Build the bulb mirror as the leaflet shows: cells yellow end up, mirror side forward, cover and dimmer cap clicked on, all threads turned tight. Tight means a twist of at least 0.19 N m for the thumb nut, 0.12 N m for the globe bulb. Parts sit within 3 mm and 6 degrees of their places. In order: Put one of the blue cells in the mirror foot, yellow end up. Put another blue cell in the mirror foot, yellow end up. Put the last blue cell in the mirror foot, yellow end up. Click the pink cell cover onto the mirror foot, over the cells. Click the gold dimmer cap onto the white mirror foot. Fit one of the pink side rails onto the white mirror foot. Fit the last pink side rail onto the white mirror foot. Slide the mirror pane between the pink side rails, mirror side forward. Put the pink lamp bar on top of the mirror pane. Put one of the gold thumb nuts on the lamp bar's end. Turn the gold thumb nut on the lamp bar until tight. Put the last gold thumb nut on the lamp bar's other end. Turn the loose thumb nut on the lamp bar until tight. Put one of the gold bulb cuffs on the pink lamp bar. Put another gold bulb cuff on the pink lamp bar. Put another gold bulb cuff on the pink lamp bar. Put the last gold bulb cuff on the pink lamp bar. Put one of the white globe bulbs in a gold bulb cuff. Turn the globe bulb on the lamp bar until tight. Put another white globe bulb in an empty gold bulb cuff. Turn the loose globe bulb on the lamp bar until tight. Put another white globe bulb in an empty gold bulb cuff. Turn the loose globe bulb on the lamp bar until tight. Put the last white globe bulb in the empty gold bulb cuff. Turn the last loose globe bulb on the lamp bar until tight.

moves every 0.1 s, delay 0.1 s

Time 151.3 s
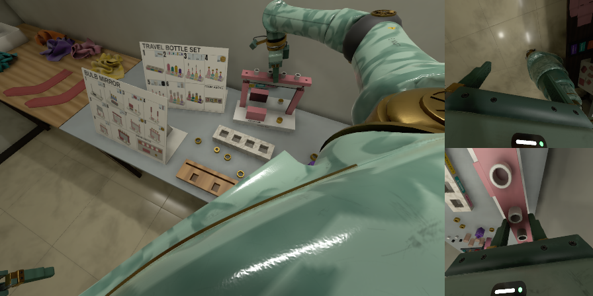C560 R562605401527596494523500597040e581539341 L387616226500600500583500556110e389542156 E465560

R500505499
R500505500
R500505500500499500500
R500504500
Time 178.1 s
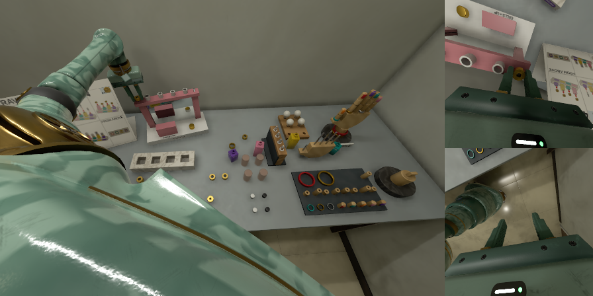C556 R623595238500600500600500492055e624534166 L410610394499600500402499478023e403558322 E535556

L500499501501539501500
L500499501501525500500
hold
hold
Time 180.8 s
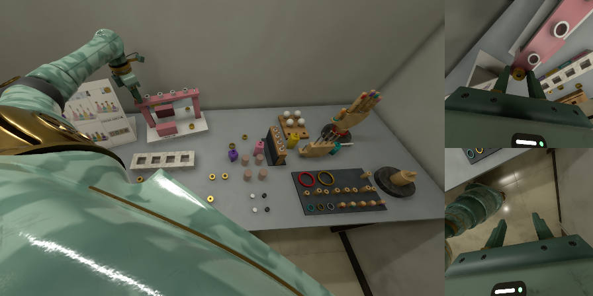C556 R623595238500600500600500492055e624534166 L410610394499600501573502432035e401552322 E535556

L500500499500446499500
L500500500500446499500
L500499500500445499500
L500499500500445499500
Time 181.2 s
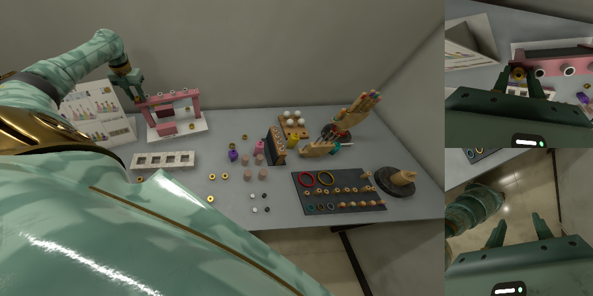C556 R623595238500600500600500492055e624534166 L410610394499600501600501508035e400550322 E535556

L500500499500445500500
L499500499500446500500
L500499500501445499500
L500499500501445499500
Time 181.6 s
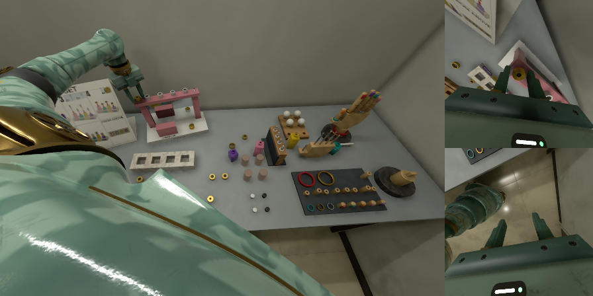C556 R623595238500600500600500492055e624534166 L410610394499600501562500579035e400548322 E535556

L500499500500445499500
L500499500500447499500
L500500500500455500500
L500500500500466500500
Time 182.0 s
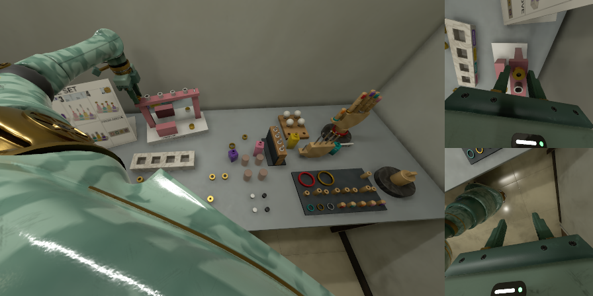C556 R623595238500600500600500492055e624534166 L410610394499600501486499599035e399546323 E535556

L500500499500480500500
hold
hold
hold
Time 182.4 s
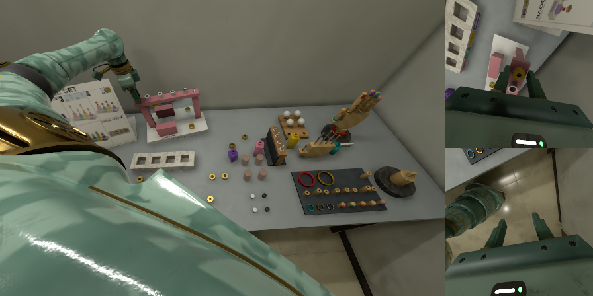C556 R623595238500600500600500492055e624534166 L410610394499600501462499593035e399545323 E535556

hold
hold
L499500500
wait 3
L500499499500500500465
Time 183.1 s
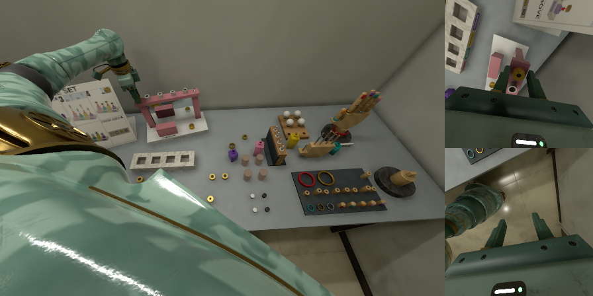C556 R623595238500600500600500492055e624534166 L410610394499600501462499593035e399546323 E535556

L500499499500501500500
L500499500500509500500
L500499500500522500500
L500499500500535500500
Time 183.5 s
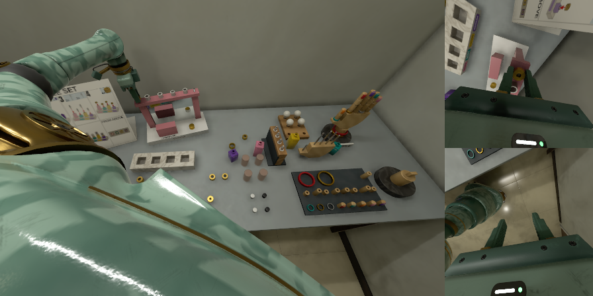C556 R623595238500600500600500492055e624534166 L410610394499600501468499595023e399546323 E535556

L500499500500547500500
L500499499500553501500
L500499499500554501500
L500499499500554501500
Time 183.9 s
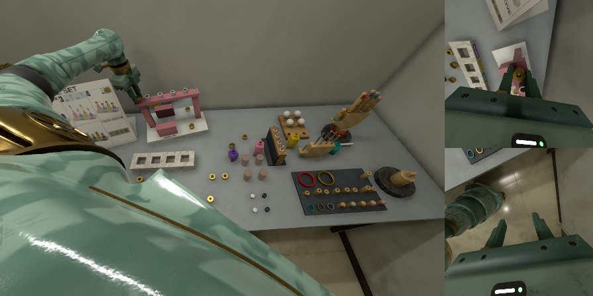C556 R623595238500600500600500492055e624534166 L410610394499600501532499595023e399546322 E535556

L500499499500554501500
L500499499500555501500
L500499499499555501500
L499499499500555501500
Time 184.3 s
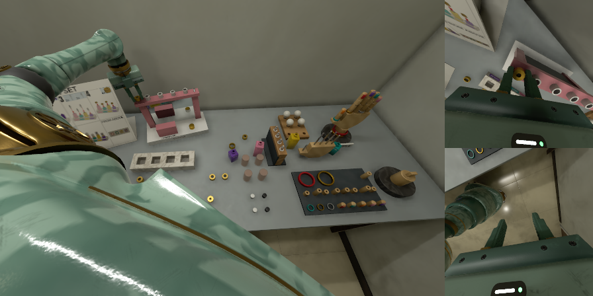C556 R623595238500600500600500492055e624534166 L410610394499600502591500541023e399547322 E535556

L499499499500555501500
L499499499500555501500
L500499499500555501500
L499499499500554501500
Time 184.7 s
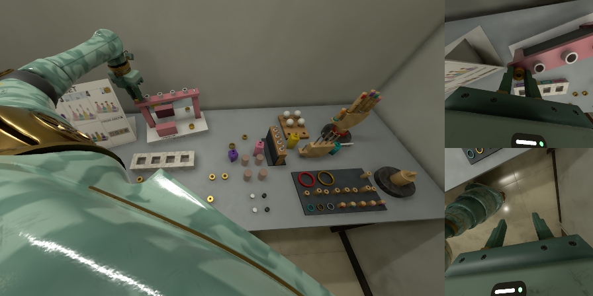C556 R623595238500600500600500492055e624534166 L410610394500600501592500460023e399549322 E535556

L499499499500554501500
L499499500500555501500
L499499500500555501500
L499499500501554501500
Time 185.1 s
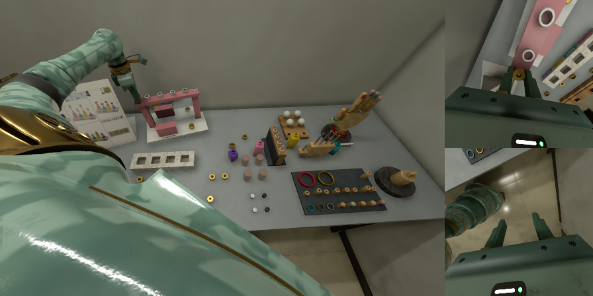C556 R623595238500600500600500492055e624534166 L410610394500600500533500406023e400551322 E535556

L499499500501554500500
L499499500500555500500
L499499500500555501500
L499499500501555501500
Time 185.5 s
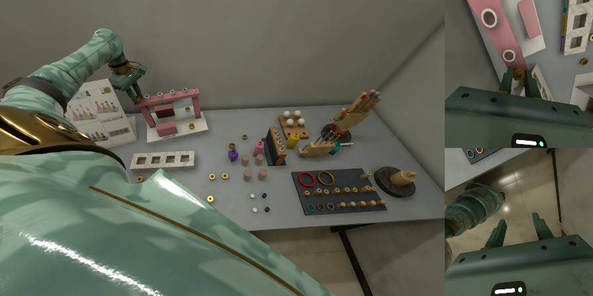C556 R623595238500600500600500492055e624534166 L410610394500600499453500411023e401553322 E535556

L499499500500554501500
L499498500500554501500
L499498500500555500500
L499498500500550500500
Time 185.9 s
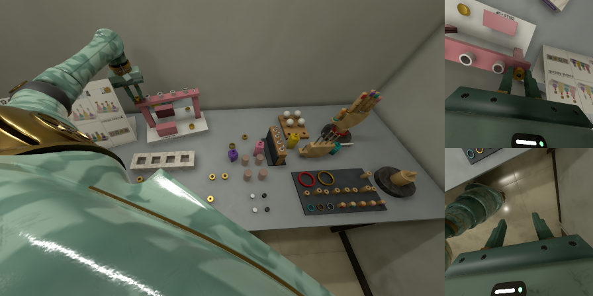C556 R623595238500600500600500492055e624534166 L410610394499600499403499474023e402555322 E535556

L500498500501542501500
L500498500501528501500
L500498499500513500500
hold
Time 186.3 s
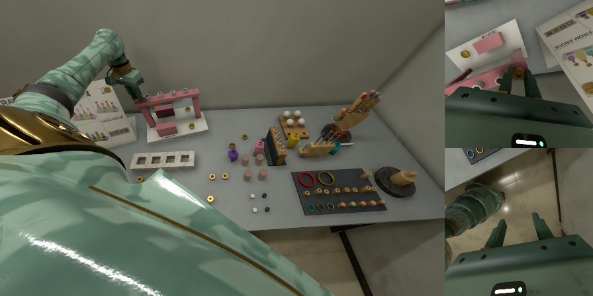C556 R623595238500600500600500492055e624534166 L410610394499600500406499535023e403556322 E535556

hold
L500498500500500500512
L500498500500497500500
L500499499500485500500
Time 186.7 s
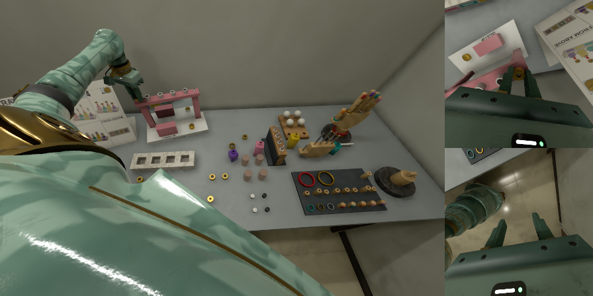C556 R623595238500600500600500492055e624534166 L410610394499600500407499538031e403556322 E535556

L500501499500472500500
L500500500500459500500
L500499500501450500500
L500500499501446500500
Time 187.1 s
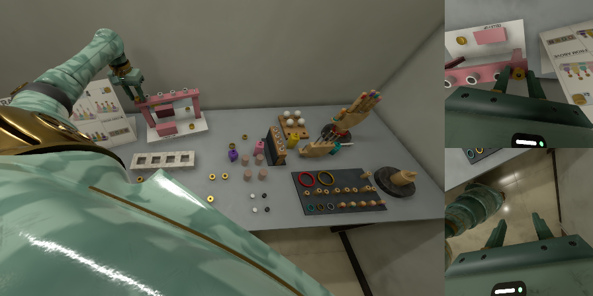C556 R623595238500600500600500492055e624534166 L410610394499600499400499500035e402555322 E535556

L500500499500445500500
L500499500500445500500
L500499500500445500500
L500500500500445500500
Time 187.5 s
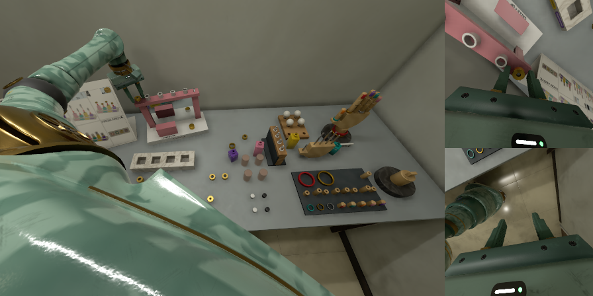C556 R623595238500600500600500492055e624534166 L410610394499600500433499426035e401553322 E535556

L500500500500445500500
L500499500501446500500
L500499500501445501500
L500500499500445500500
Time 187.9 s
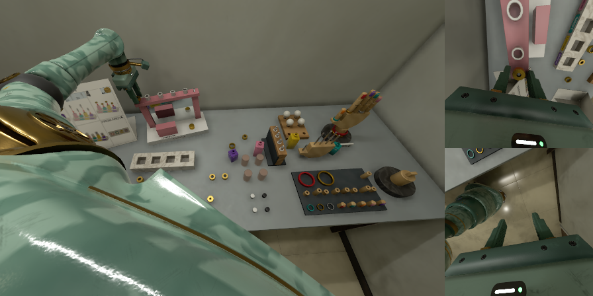C556 R623595238500600500600500492055e624534166 L410610394499600500509500400035e400550322 E535556

L500500500500445500500
L499499500500446500500
L500499500501445500500
L500500500501445500500
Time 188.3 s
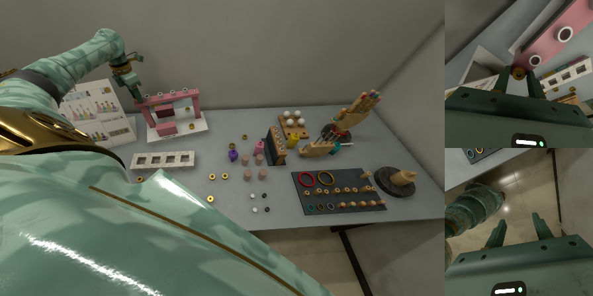C556 R623595238500600500600500492055e624534166 L410610394498600500579501439035e400549323 E535556

L500499499500445500500
L500499499500445500500
L500500500501445500500
L500500500501445500500
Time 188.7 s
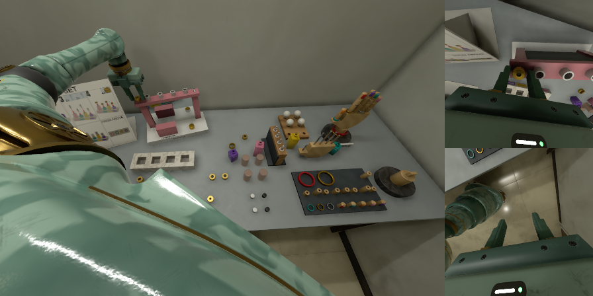C556 R623595238500600500600500492055e624534166 L410610394498600499598502518035e400547323 E535556

L500500499500445500500
L500499500501445500500
L500499500501445500500
L500499500501445500500
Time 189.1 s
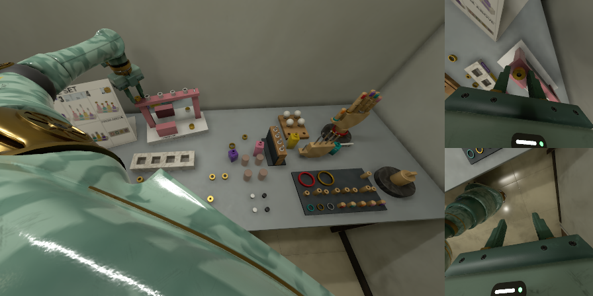C556 R623595238500600500600500492055e624534166 L410610394498600500553501585035e400546323 E535556

L499500500500447500500
L500500500500455500500
L500500500501465500500
L500499499501481500500
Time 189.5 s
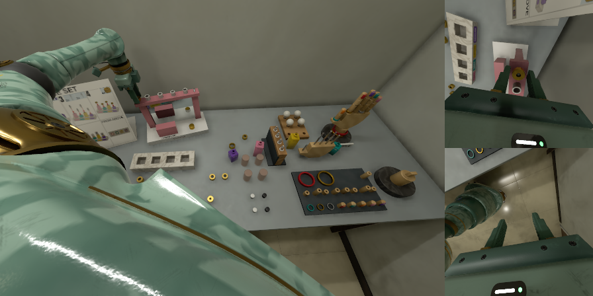C556 R623595238500600500600500492055e624534166 L410610394498600499479500598035e400545324 E535556

L500499499500494500500
hold
L500500500500500500500
L500500500500500500465
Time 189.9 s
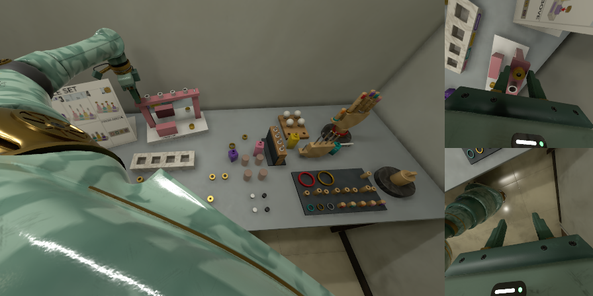C556 R623595238500600500600500492055e624534166 L410610394498600500462500593035e400545323 E535556

hold
L500500500500503500500
L500500500500515500500
L500500500500530500500
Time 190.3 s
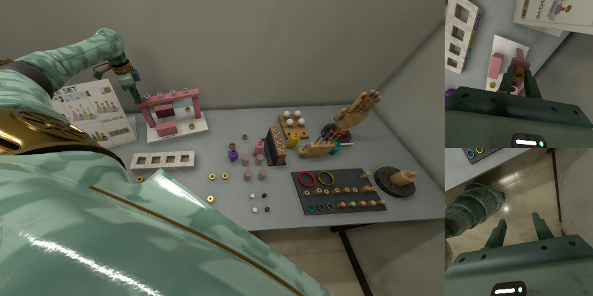C556 R623595238500600500600500492055e624534166 L410610394498600500463500593023e400545324 E535556

L500500500500542500500
L500500500499550500500
L500500500499554500500
L500500500499555500500
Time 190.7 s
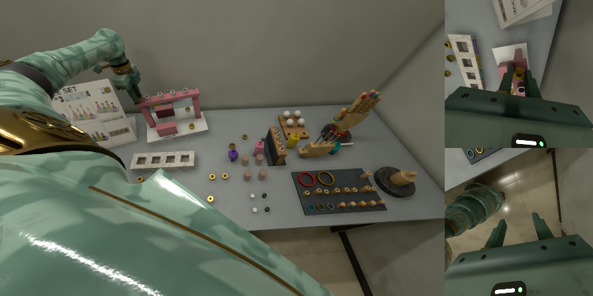C556 R623595238500600500600500492055e624534166 L410610394498600500521500598023e400545323 E535556

L500499499499555500500
L500499499499555500500
L500499499499554500500
L500499499499555500500
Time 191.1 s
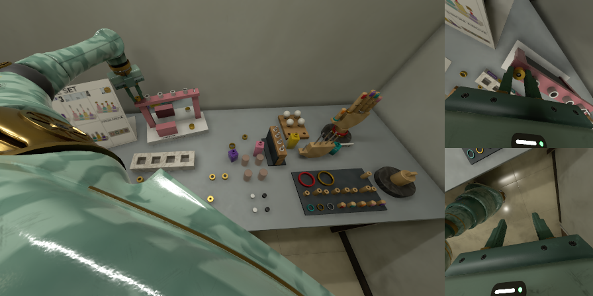C556 R623595238500600500600500492055e624534166 L410610394498600500586501550023e400546323 E535556

L500499500499555500500
L500499500499554500500
L500499500500554500500
L500499500500555500500
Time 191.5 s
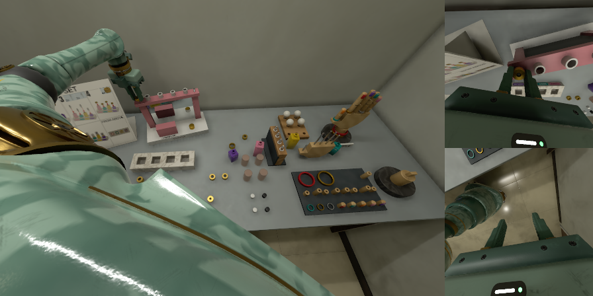C556 R623595238500600500600500492055e624534166 L410610394499600500596501471023e400547323 E535556

L500499500500555500500
L500499500500554500500
L500499499499555500500
L500499499499555500500
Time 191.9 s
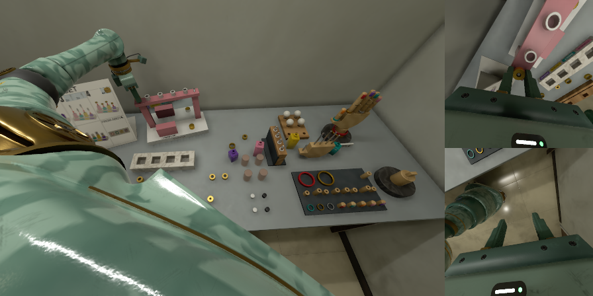C556 R623595238500600500600500492055e624534166 L410610394499600500543501410023e400548323 E535556

L500499500499555500500
L500499500499554500500
L500499500500555500500
L500499499500554500500
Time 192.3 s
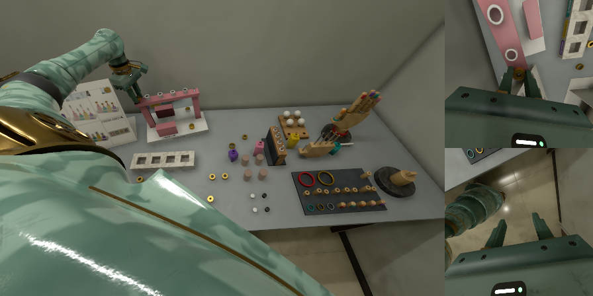C556 R623595238500600500600500492055e624534166 L410610394499600500463499407023e401550323 E535556

L500499499499555500500
L500499500499555500500
L500499500500555500500
L500499500500553500500
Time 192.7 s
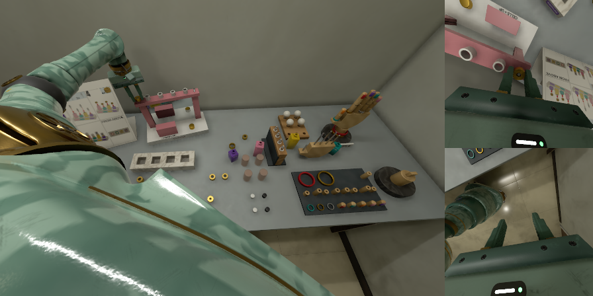C556 R623595238500600500600500492055e624534166 L410610394499600499406499465023e401552323 E535556

L500499500500546500500
L500499500500536500500
L500499500500520500500
L500499500500507500500
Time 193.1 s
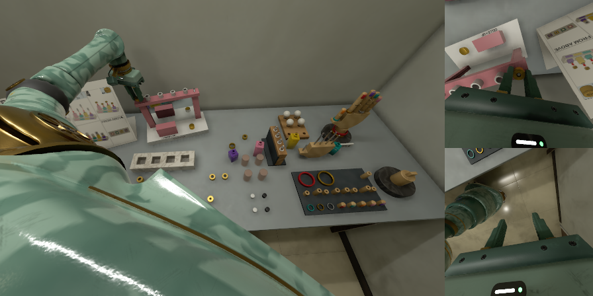C556 R623595238500600500600500492055e624534166 L410610394498600500405499532023e402554322 E535556

hold
hold
L500499500500499500512
L500499500500496500500
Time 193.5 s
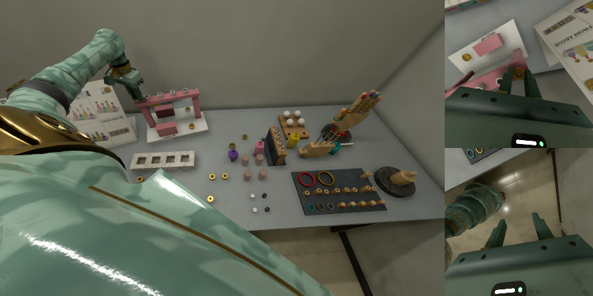C556 R623595238500600500600500492055e624534166 L410610394498600500407499538023e402554322 E535556

L500499499500485500500
L500499499500472500500
L500500499500459500500
L500500500500450500500
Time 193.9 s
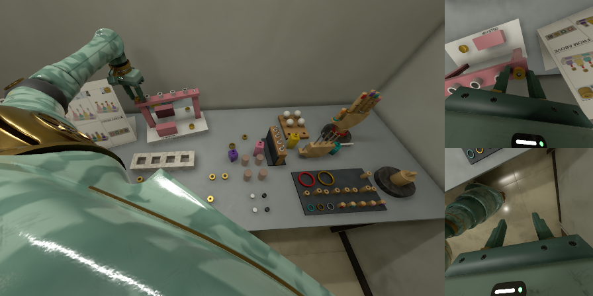C556 R623595238500600500600500492055e624534166 L410610394498600500401498516035e401553322 E535556

L500500500500446500500
L500500500500445501500
L500500499501445501500
L500499500501445500500
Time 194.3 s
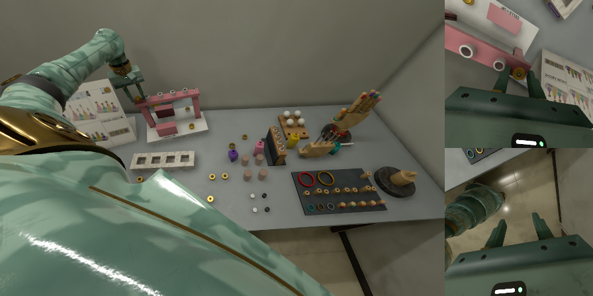C556 R623595238500600500600500492055e624534166 L410610394498600499419498441035e401551323 E535556

L500500500500445500500
L500500500500445500500
L500500500501445500500
L500499499501445501500
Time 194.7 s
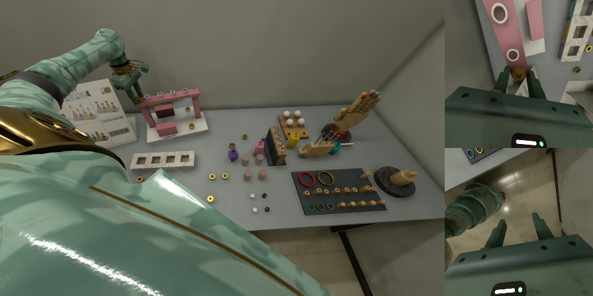C556 R623595238500600500600500492055e624534166 L410610394499600499489499401035e401549323 E535556

L500500499500445500500
L500500500500445500500
L500500500500445500500
L499499500501445500500
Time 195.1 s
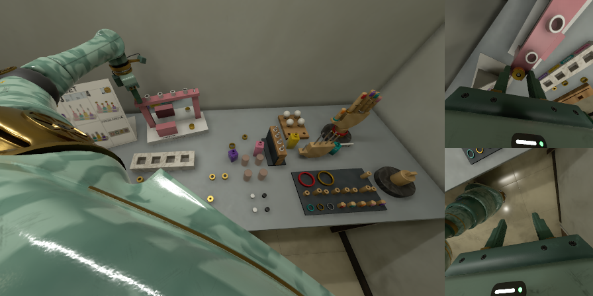C556 R623595238500600500600500492055e624534166 L410611394498600499566501425035e400548323 E535556

L499499500501445500500
L500500499500445500500
L501500500500445500500
L500500500500445500500
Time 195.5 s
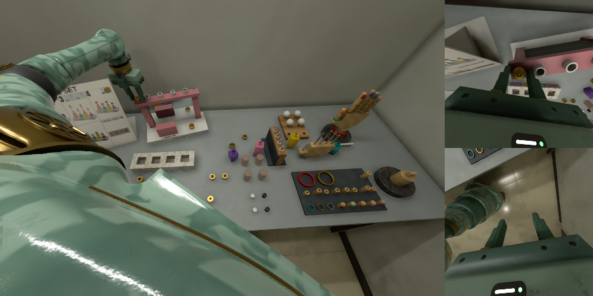C556 R623595238500600500600500492055e624534166 L410610394499600499600501498035e400546323 E535556

L500499500501445500500
L500500499501445501500
L500500499500445501500
L500500500500445500500
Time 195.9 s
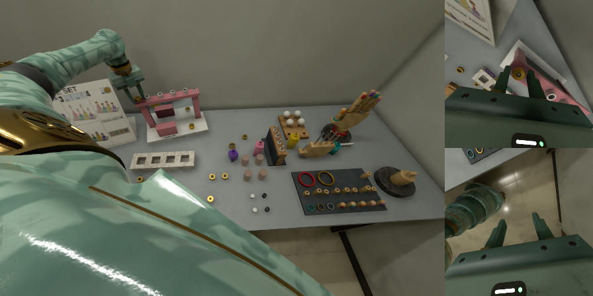C556 R623595238500600500600500492055e624534166 L410611394498600500569502573035e400545323 E535556

L500500500501445500500
L500499500501446500500
L500499500501455500500
L500500500500465500500
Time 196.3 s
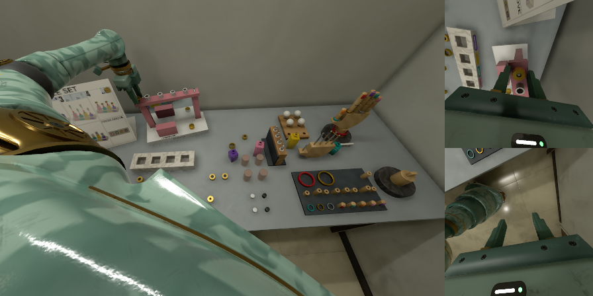C556 R623595238500600500600500492055e624534166 L410611394498600499493500600035e400545324 E535556

L500500500500481500500
L500500499500494500500
hold
hold
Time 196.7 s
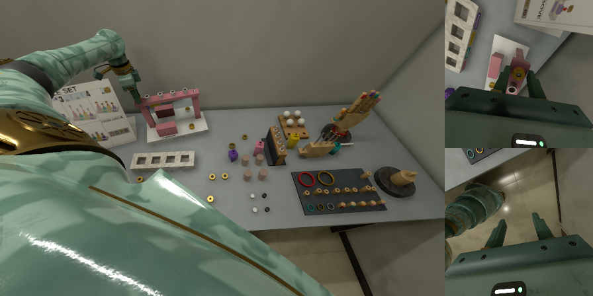C556 R623595238500600500600500492055e624534166 L410611394498600499461500592035e400544324 E535556

L500499500500500500465
hold
L500500500500504500500
L500500500500516500500
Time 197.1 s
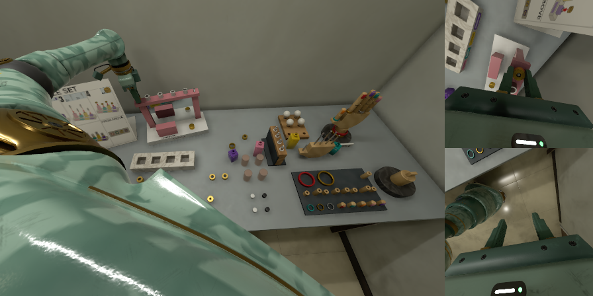C556 R623595238500600500600500492055e624534166 L410611394498600499461500592023e400544324 E535556

L500500500500529500500
L500500500500542500500
L500500500499550500500
L500500500499553500500
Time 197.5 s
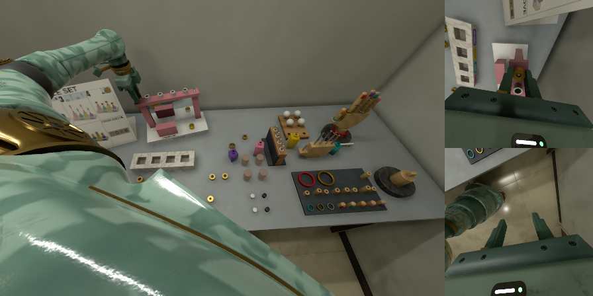C556 R623595238500600500600500492055e624534166 L410611394498600500501500600023e400545324 E535556

L500500500499555499500
L500500500499555499500
L500500500499554500500
L500499500500555500500
